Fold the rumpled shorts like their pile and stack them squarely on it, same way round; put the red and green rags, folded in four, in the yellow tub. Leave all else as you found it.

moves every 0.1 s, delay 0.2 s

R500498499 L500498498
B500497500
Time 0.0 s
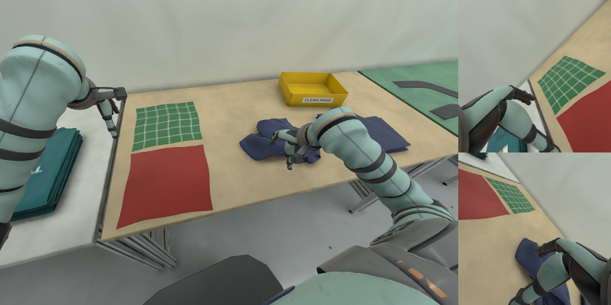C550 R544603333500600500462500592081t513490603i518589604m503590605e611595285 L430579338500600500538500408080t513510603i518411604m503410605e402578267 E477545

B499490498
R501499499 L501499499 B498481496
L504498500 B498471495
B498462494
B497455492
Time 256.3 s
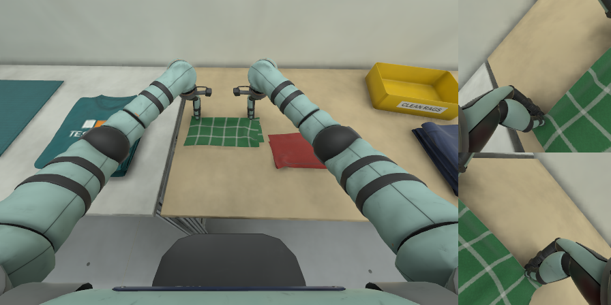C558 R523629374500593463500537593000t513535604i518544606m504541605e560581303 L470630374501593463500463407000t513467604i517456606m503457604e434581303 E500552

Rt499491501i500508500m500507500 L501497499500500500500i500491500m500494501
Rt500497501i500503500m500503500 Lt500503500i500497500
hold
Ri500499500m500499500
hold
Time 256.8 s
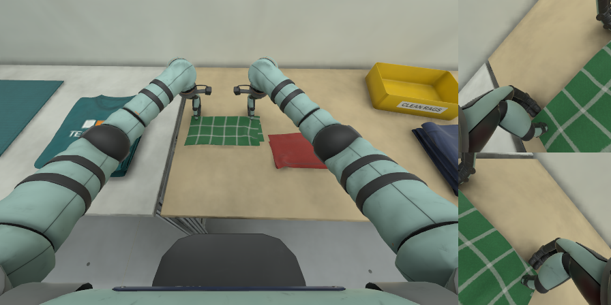C558 R523629374500593463500537593021t513523605i517556605m504556605e560581303 L470629374500593463500463407020t513477604i518444605m503444606e434580303 E500552

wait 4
L501498498
hold
L500498498
hold
R500498499
R500496501501500500500 L500496500
R500493502502500500500 L500493503502500500500
R501490503503500500500 L500490504503500500500
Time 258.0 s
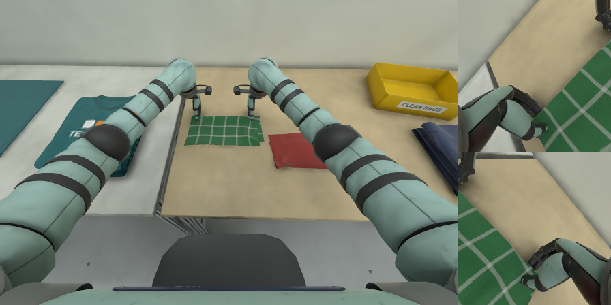C558 R523629374500593463500537593020t513523605i517556605m504555605e560580304 L470629374500593463500463407020t513477604i518444605m503444606e434580303 E500552

R501488503504500500500 L500487503504500500500
R500486501505500500500 L500485500505500500500
R500484498506500500500 L500484498506500500500
R501483496507500500500 L500483497507500500500
R501483496507500500500 L500483496507500500500
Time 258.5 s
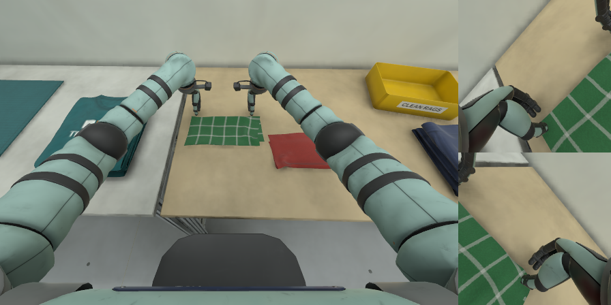C558 R523623376500595470500530595020t513523605i517556605m504555605e563580303 L470623376500595470500470405020t513477604i518444605m503444606e431580303 E500552

R500484495506500500500 L500485495506500500500
R500486495505500500500 L500486495505500500500
R501489496503500501500 L500489496504500500500
R500492496502500500500 L500492497
L500495497501500500500
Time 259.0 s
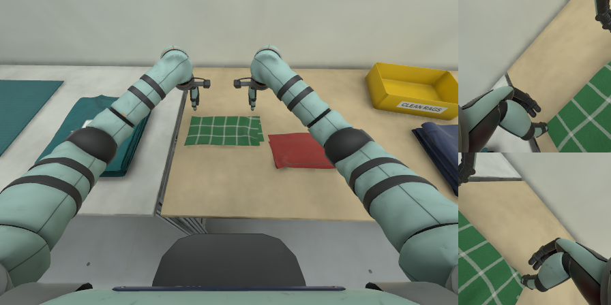C558 R523615375500598481500519598020t513523605i517556605m504555605e568583302 L470615376500598481500481402020t513477604i518444605m503444606e425581301 E500552

hold
R500498499
hold
hold
hold
B500496500
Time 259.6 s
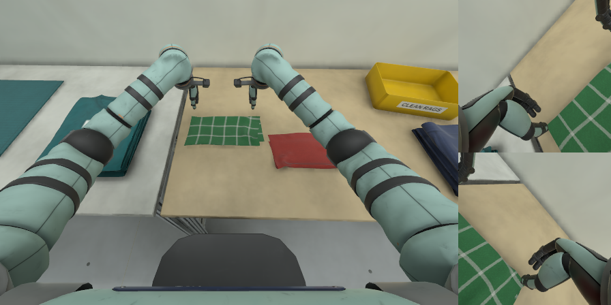C558 R523614375501598482500518598020t513523605i517556605m504555605e568583302 L470614375500599483500483401020t513477604i518444605m503444606e425581301 E500552

B500486500
B500472500
B500459500
B500449500
B501444500
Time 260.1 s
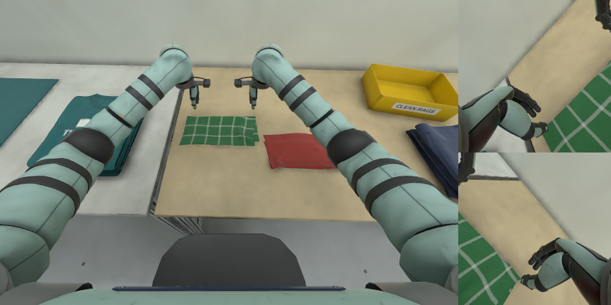C558 R525614375501598482500518598020t513523605i517556605m504555605e572583302 L471614375501598483500483402020t513477604i518444605m503444606e428581301 E500552

B501445500
B500451501
R496498498501500500500 B500460501
R495497498 B500472500
B500487499
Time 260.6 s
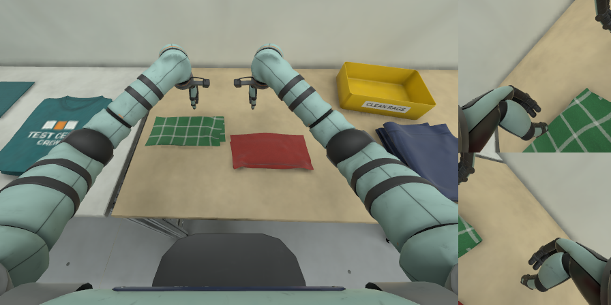C558 R522614375500599483500517599020t513523605i517556605m504555605e567583302 L469614375500598483500483402020t513477604i518444605m503444606e423581301 E500552

hold
hold
hold
hold
hold
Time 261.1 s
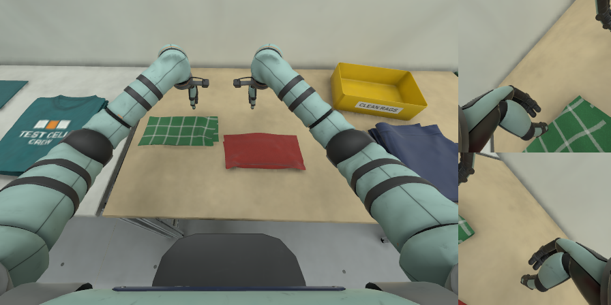C558 R523614375500599483500517599020t513523605i517556605m504555605e570583302 L470614375501598483500483402020t513477604i518444605m503444606e426581301 E500552

hold
hold
hold
hold
R502498497500498500500t500499500i500501500m500501500 L502498497500502500500t500501500i500498500m500499499
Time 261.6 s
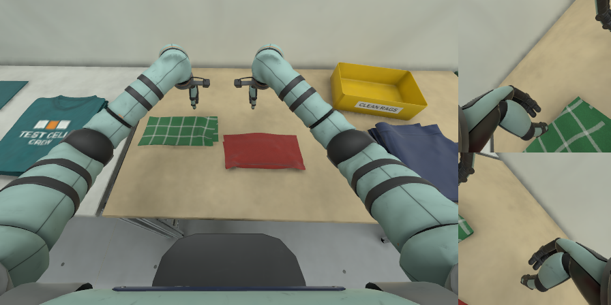C558 R523614375500599483500517599020t513523605i517556605m504555605e569583302 L470614375500598483500483402020t513477604i518444605m503444606e425581301 E500552

R505498495501495500500t500494500i500506500m500506500 L505498495501505500500t500506500i500494500m500494499
R508498493501492501500 L507498493501508500500
R509499492501490501500 L509498491501510499500m500496500
R510499491501488500500 L511498490502512499500
R511499490501486501500 L511499490502514499500
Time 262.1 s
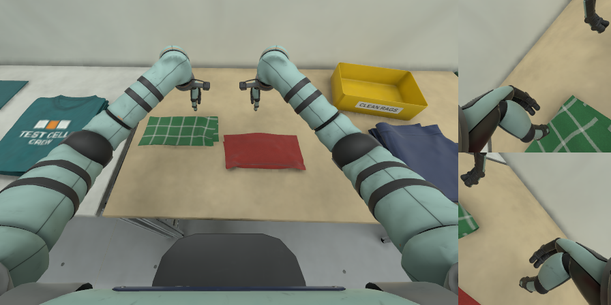C558 R526614373501599485489515598031t513517605i517561605m504561605e574585300 L473614373499599484489484402031t513482604i518439605m503438605e424582300 E500552

R512499489502486501500 L511499490501514499500
R512499489502486501500 L511499490501514499500
R512499490501486501500 L511499490502514499500
R511499491501486501500 L511499490502514499500
R511499490501486501500 L511499490501514499500
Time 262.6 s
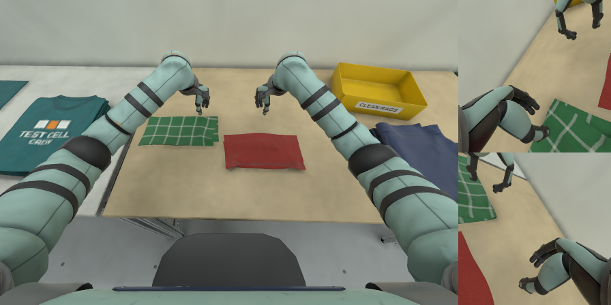C558 R532615368504599489462512592032t513517605i517562605m504561605e583588295 L479614368496599488462488408032t513483604i518439605m503438605e422585299 E500552

R511500490501486501500 L511500490501514499500
R511500491501486500500 L511500490502514499500
R511499491501486500500 L511499490502514499500
R511499491501486501500 L510499491501514499500
R510500491501486501500 L510500491501513499500
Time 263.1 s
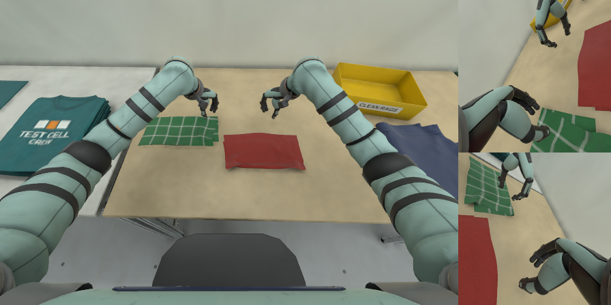C558 R539615363505600493439509578032t513517605i517562605m504561605e591590291 L485615363495600493439491421032t513483604i518439605m503438605e422587298 E500552

R511500491501487501500 L510501491501513499500
R510500491501487501500 L510501491501514499500
R510502491501486501500 L510501491501514499500
R510502492500486501500 L510502491500514499500
R510503492500486501500 L510503491500514498500
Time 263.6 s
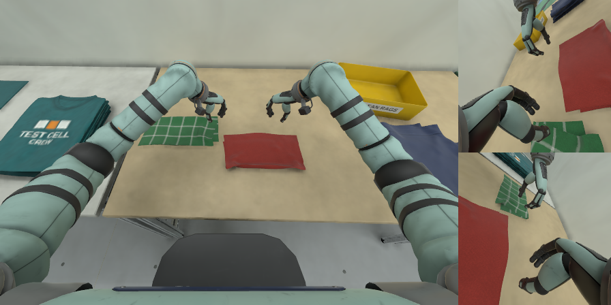C558 R544616359505600497420506559032t513517605i517562605m504561605e596591287 L491616359495600496420494440032t513483604i518439605m503438605e423588297 E500552

R511505492500486501500 L509504492501514498500
R511506492500486501500 L509505492501514499500
R510506492501486502500 L510506492500514499500
R509507491501486502500 L510507492500514498500
R510508492500486501500 L509508492501514498500
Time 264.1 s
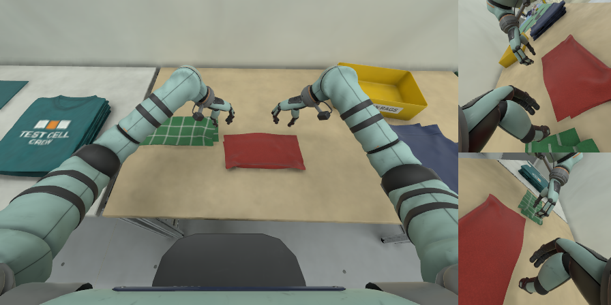C558 R550620355503600499406503535032t513517605i517562605m504561605e599591284 L497620355497600498407496464032t513483604i518439605m503438605e427590297 E500552

R510508493500486501500 L509508492501514499500
R509508493500486501500 L508508493500514499500
R508508493500487500500 L508508493500513499500
R507507493500489500500 L507507494500511499500
R505505495500492501500 L505505495500508499500
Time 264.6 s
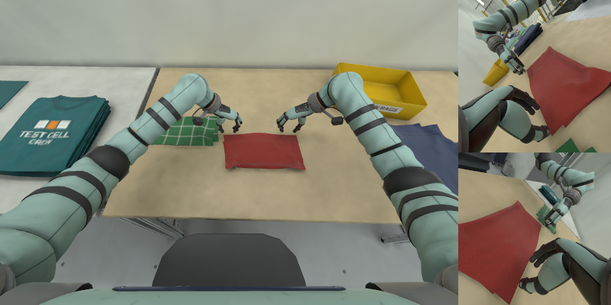C558 R556625351501600500400501509032t513517605i517562605m504561605e600592283 L502625351499600500400499491032t513483604i518439605m503438605e431591297 E500552

R503503496500494501500 L503503496501505499500
L501501497501503500500
R500499499 L499499498500501500500
L499498499
R499498499
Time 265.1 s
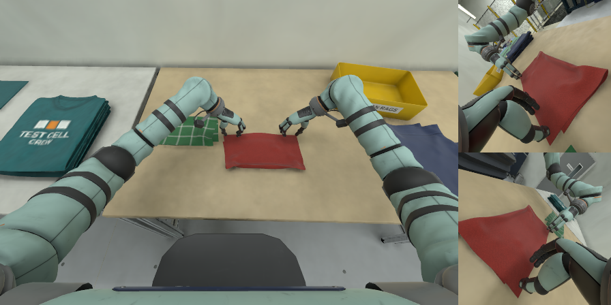C558 R558627350499600500400499500032t513517605i517562605m504561605e599592283 L504627350500600500400500500032t513483604i518439605m503438605e434592297 E500552

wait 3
R499498499
hold
hold
R499499499 L499500499
R499500499 L499501499
R500502499 L499502499
R500503499 L500503498
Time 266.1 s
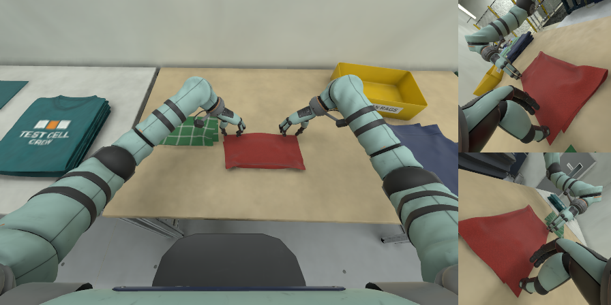C558 R558628350500600500400500500032t513517605i517562605m504561605e599592283 L504628350500600500400500500032t513483604i518439605m503438605e434592297 E500552

R500504499 L500504498
R500504498 L499504499
R500504498 L499503499
R500503499 L499503499
R500502499 L499503499
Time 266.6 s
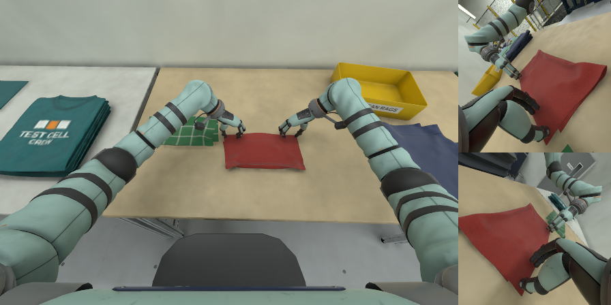C558 R558630350499600500400499500032t513517605i517562605m504561605e599593283 L504630350500600500400500500032t513483604i518439605m503438605e434593296 E500552

R500501499
L499500498
R500500499
Rt500500499
Lm500500501
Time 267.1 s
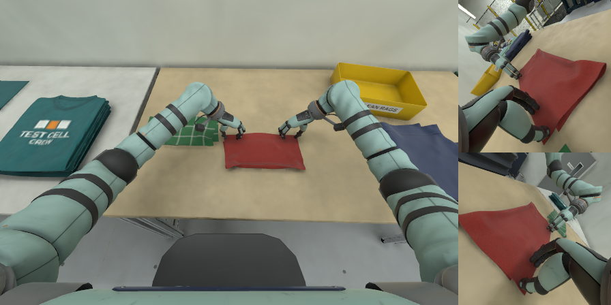C558 R558632350500600500400500500032t513517604i517562605m504562605e598594283 L504632350500600500400500500032t512483604i518439605m503438605e435593296 E500552

hold
Lm501500501
Rt500502500i500498500m500497500 Lt501497500i500502500m500502500
R499500499t500504500i500495500m500495500 L500500499t500495500i500504500m500505500
R498500499 L501500499i500504500
R497500499500500499500t500503500i500495500m500495500 L502500499t500496500i500504500m500505500
R497500499t500503501i500495500m500495500 L502501499t500496500i500504500m500505500
R497500499i500495500m500495500 L502501499t500496500i500504500m500505500
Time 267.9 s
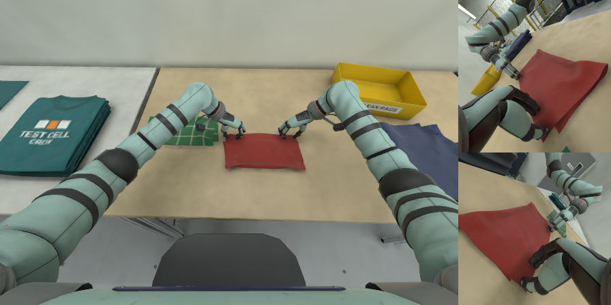C558 R557632350500600500400500500024t513520604i517557605m504558605e598594283 L505632350500600500400500500024t512479604i518443605m503442605e435593297 E500552

R497500499t500504500i500495500m500495500 L502500499t500496500i500504500m500505500
R497500499t500506500i500495500m500495500 L502500500t500496500i500504500m500505500
R497500499i500495500m500495500 L502501500t500496500i500505500m500505500
R497500499t500505500i500494500m500495500 L501501499t500496500i500505500m500505500
R497500499t500506500i500494500m500494500 L501500499t500495500i500505500m500505500
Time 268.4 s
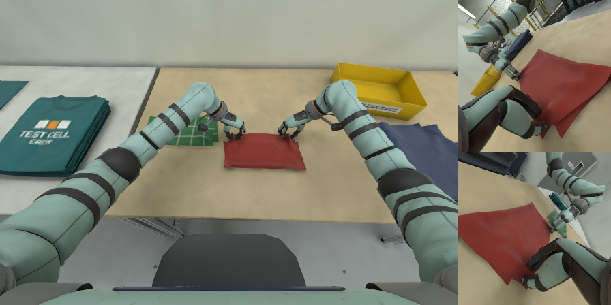C558 R556632350500600500400500500013t513525605i517550606m503552606e598594284 L506632350500600500400500500012t512474605i518449605m503449605e437593297 E500552

R497500499t500506500i500494500m500494500 L502501499t500495500i500505500m500506500
R497500499t500506500i500493499m500494500e495504500 L502501499t500495500i500505500m500506500
Rt500506499i500493498m500494499 Lt500495500i500505500m500506500
Rt500507499m500493499 Lt500493500i500506499m500501500
Rt500506499i500497499m500498499 Lt501492499i500506498
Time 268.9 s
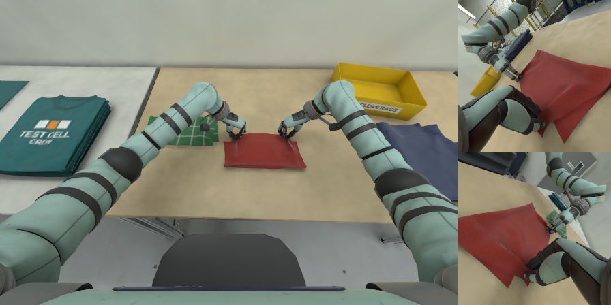C558 R555631350500600500400500500000t513531605i518543606m503545606e597595284 L508631350500600500400500500002t512470605i518456606m503455606e438593297 E500552

Rt501516494i499489495m500495497 Lt502484494i499510496m501507497
Rt503528487i497480491m501491495 Lt503473487i497518491m501512495
Rt504535480i496475486m501488493 Lt505464480i496525487m501514493
Li496524487
Lt505465480
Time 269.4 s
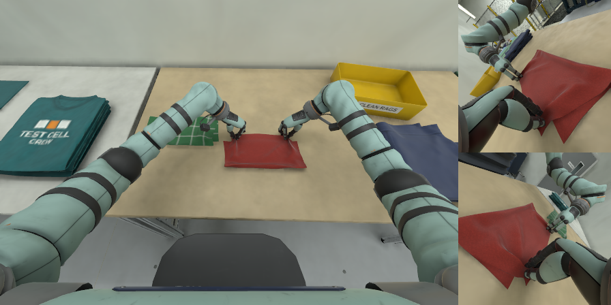C558 R555632350500600500400500500000t513534605i519542605m504541605e596595284 L508631350500600500400500500000t512468605i519458606m503459605e437593297 E500552

Lt505464480m501511494
hold
L499500500
R500497498 L499498499i496523487
R500493497 L498494498
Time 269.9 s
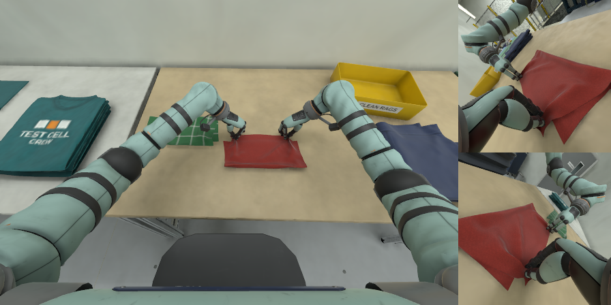C558 R555632350500600500400500500000t513534605i518542606m504541605e596595284 L508631350500600500400500500000t512467605i518458605m503460605e438593297 E500552

R500488496 L498488496
R500484494 L498484494m502511494
R500482492 L499482492
R500480491 L499481491
R500481491 L498481490
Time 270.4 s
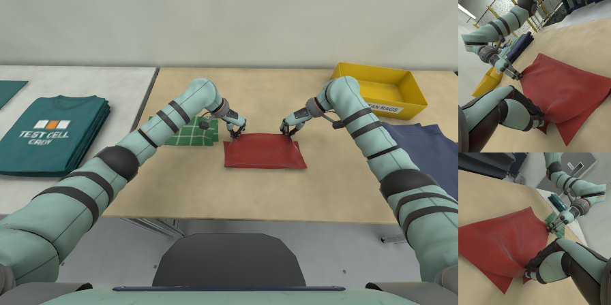C558 R555625348500600500400500500000t513534605i518542606m504541605e600593282 L507625348500600500400500500000t512467605i519458605m503460605e435591297 E500552

R500482490 L499482489
R499482488 L499483488
R500482487 L499482487
R500483485 L499483486
R500484484 L499485485e495499499
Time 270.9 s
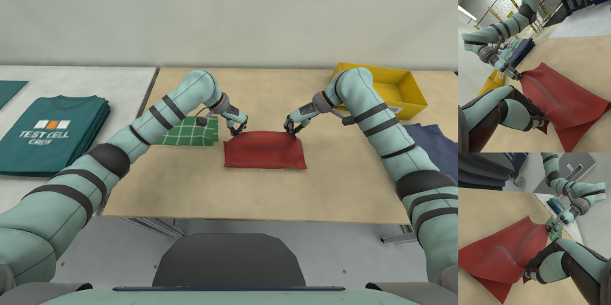C558 R555616342500600500400500500000t513534605i518542606m504541605e605590280 L507616342500600500400500500000t512467605i519458605m503460605e430589298 E500552

R500485484 L499486484e496500499
R500487484 L499487483
R499487483 L498488482
R499487482 L499488482
R500488480 L499489481
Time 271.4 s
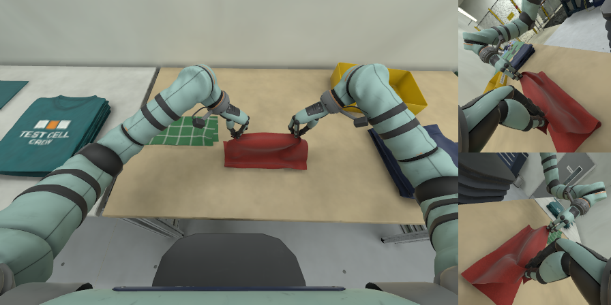C558 R555609334500600500400500500000t513534605i518542606m504541605e611587276 L507609333500600500400500500000t512467605i519458605m503460605e426589298 E500552

R500490480e508499490 L499490480
R500492480e506501490 L499492480
R500494480 L499495480
R500497480 L499497480
R500498480 L499499480
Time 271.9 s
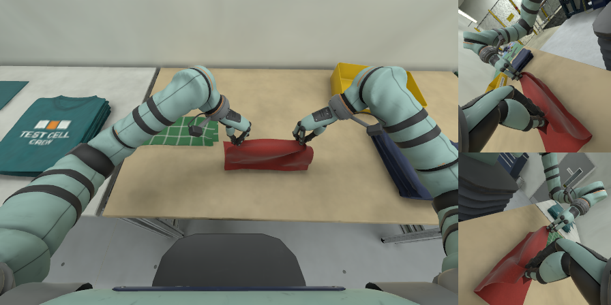C558 R555605323500600500400500500000t513534605i518542606m504541605e616586270 L507605323500600500400500500000t512467605i519458605m503460605e423588297 E500552

R500499479 L499499480
R499499479 L499499479e497506496
R499499481 L499500480
R500500483 L499500483
R500500486 L499499487
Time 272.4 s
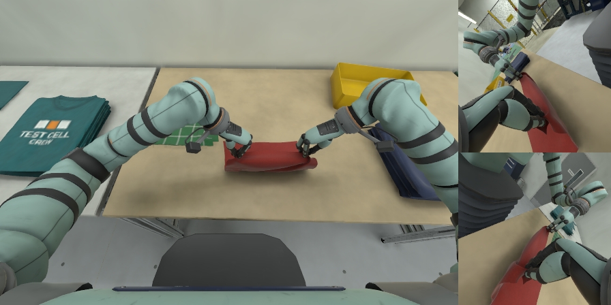C558 R555605313500600500400500500000t513534605i518542606m504541605e621586263 L507605312500600500400500500000t512467605i519458605m503460605e420590295 E500552

R500499490 L499499491
L499499495
hold
R499499499 L498499499
hold
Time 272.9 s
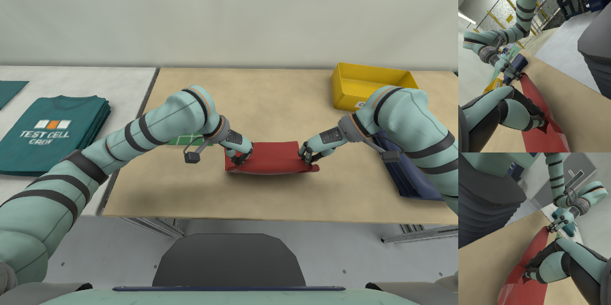C558 R555605309500600500400500500000t513534605i518542606m504541605e622586260 L507605308500600500400500500000t512467605i519458605m503460605e420591295 E500552

hold
L499499499
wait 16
R500498501 L499499501
R500498504 L499499504
R499499508 L499499508
R499500511 L498499511
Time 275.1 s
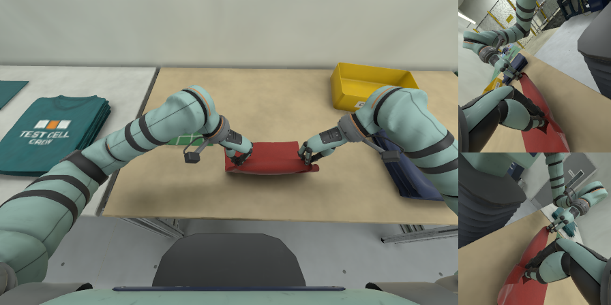C558 R555605309500600500400500500000t513534605i518542606m504541605e622586261 L507605309500600500400500500000t512467605i519458605m503460605e420591295 E500552

R499500513 L498500513
R499500514e492504510 L499500513
R500501513e492505510 L499500513
R500501513 L499501513
R499502513 L499502513
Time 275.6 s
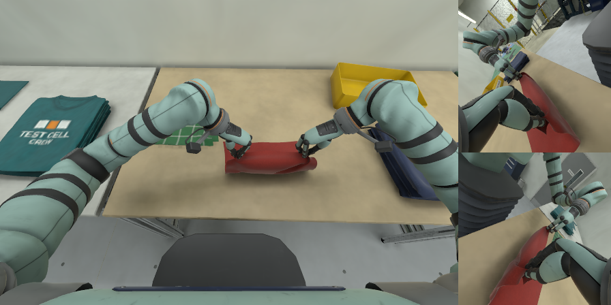C558 R555606317500600499400500500000t513534605i518542606m504541605e619587266 L507606316500600500400500500000t512467605i519458605m503460605e421590296 E500552

R499502513 L499503513
R500504512 L499504513e506503499
R500505512 L498505513e506504498
R499506512 L498507512
R499507512 L499508511
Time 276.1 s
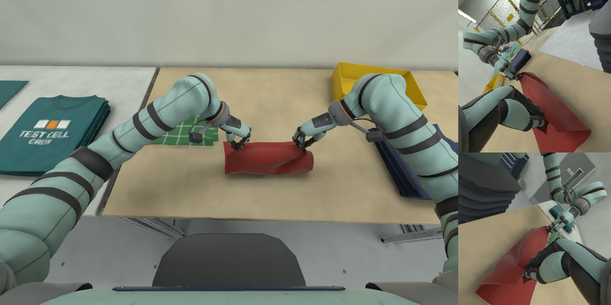C558 R555609324500600499400500500000t513534605i518542606m504541605e615588270 L507608324500600500400500500000t512467605i519458605m503460605e424591296 E500552

R500508511 L499508511
R500509511 L499509511
R499509510 L499509511
R499508510 L498508510
R500508510 L499509509
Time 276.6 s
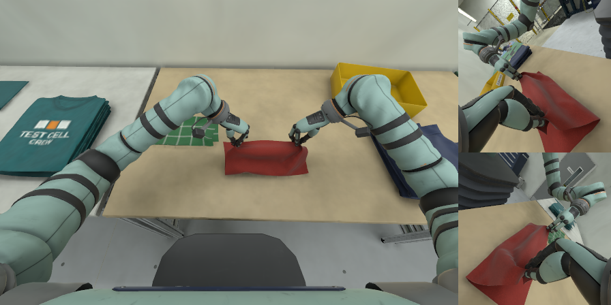C558 R555614331500600499400500500000t513534605i518542606m504541605e611590273 L507614331500600500400500500000t512467605i519458605m503460605e426592295 E500552

R499509509 L499510509
R499510508 L498510509
R500511508 L498510509
R500511507 L499511508
R499511506e489508503 L499512507
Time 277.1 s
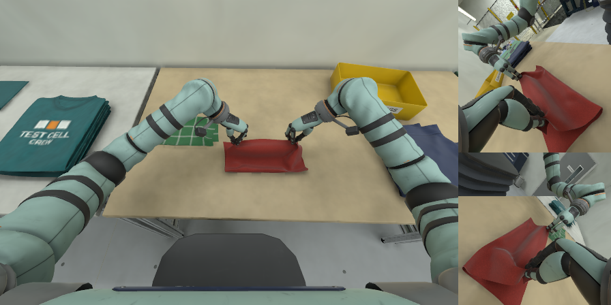C558 R555620337500600499400500500000t513534605i518542606m504541605e607593276 L507620336500600500400500500000t512467605i519458605m503460605e429594295 E500552

R499511506 L499512506
R500512505 L499512504
R500511503 L499511503
R499509502 L499510503
R500507502 L499508502
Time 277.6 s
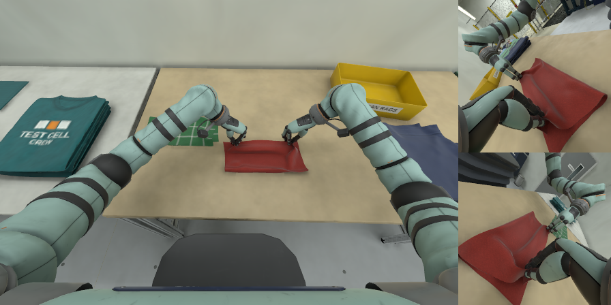C558 R555628341500600499400500500000t513534605i518542606m504541605e603596277 L507628340500600500400500500000t512467605i519458605m503460605e431596294 E500552

R500505501 L498505501
hold
L499500499i496524486
hold
hold
